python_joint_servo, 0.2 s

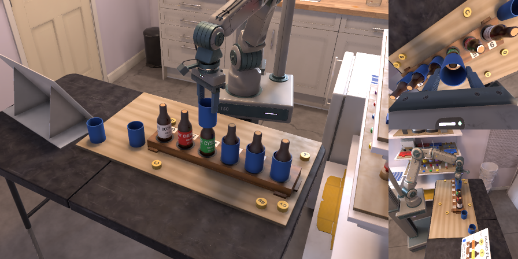R joints -31 27 -56 89 23 75 14, 559 -72 237, 0 0 -100, -66 -75 0, 58. Torso joints 547. Base. Camera 1541 107 851, -79 -18 -58, -21 98 -1
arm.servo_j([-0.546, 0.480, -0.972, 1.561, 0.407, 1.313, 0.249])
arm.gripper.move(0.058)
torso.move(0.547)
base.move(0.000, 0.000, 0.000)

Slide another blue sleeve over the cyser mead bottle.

arm.servo_j([-0.553, 0.513, -0.976, 1.628, 0.447, 1.236, 0.215])
arm.gripper.move(0.048)
